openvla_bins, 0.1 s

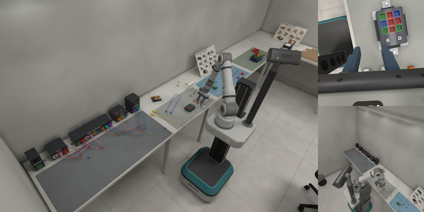R 408 -38 2074, -38 84 39, -63 -54 55, 40. Base. Camera 1419, 6 -75 -66

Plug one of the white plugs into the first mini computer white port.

136 131 130 128 124 125 93 128 128 128
